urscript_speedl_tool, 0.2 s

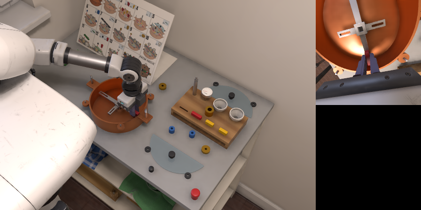R -81 1076 793, 1 100 0, 61 0 80, 11. Base. Camera 1949, 0 80 61, 100 -1 0

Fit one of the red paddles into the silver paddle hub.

speedl(in_tool([0.000, -0.001, 0.002, 0.00, 0.00, 0.00]), a=5)
rq_move(255)
set_base([0.000, 0.000, 0.00])
